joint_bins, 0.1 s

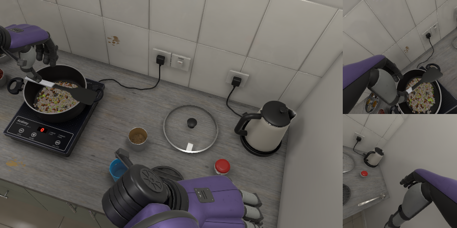R joints 133 -1 -102 96 -89 93 -84, 640 81 402, 5 -22 -97, 99 -14 8, 168, tips 26 -19 216, 37 182 218, 7 183 219, -22 184 213, -49 181 180. L joints 59 128 -60 127 78 -56 56, 408 860 262, 0 -1 -100, -75 -67 0, 58, tips 27 -39 218, 37 -123 219, 7 -124 219, -22 -124 213, -48 -128 191. Torso joints 528. Camera 424 -6 1214, 29 43 -85, 88 -46 7

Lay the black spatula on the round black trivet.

128 128 128 128 128 128 128 255 128 128 128 128 128 128 128 128 128 128 128 128 128 128 128 131 129 122 129 125 132 130 81 128 132 130 128 126 129 128 127 129 128 128 128 128 128 128 128
